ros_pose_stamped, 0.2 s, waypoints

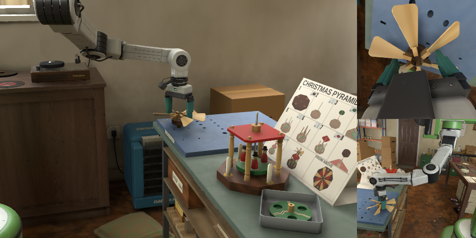R 660 413 75, 0 0 -100, 82 -57 0, 94. Base. Camera 752 -1243 571, -5 95 -30, 100 6 1
pose: {position: {x: 0.6601, y: 0.4128, z: 0.0747}, orientation: {x: -0.885, y: -0.466, z: -0.001, w: 0.002}}
gripper: {position: 0.0936}
base: {forward: 0.0000, left: 0.0000, turn_left: 0.000}

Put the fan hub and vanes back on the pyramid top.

pose: {position: {x: 0.6601, y: 0.4122, z: 0.0608}, orientation: {x: -0.885, y: -0.466, z: -0.002, w: 0.002}}
base: {forward: 0.0002, left: 0.0001, turn_left: 0.000}
